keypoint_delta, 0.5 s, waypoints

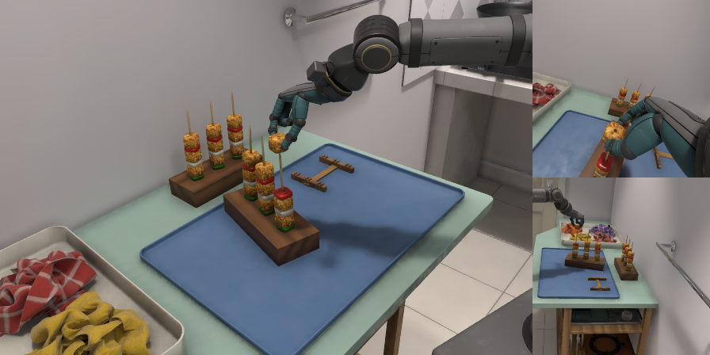R 6 354 717, -40 88 -24, -51 0 86, 13, tips 14 20 104, 15 54 106, 6 38 53. Base. Camera 578, -2 51 86, 100 5 0

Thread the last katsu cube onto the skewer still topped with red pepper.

R503543499494501512507501489t502520494i501481493m500500500 B500501500
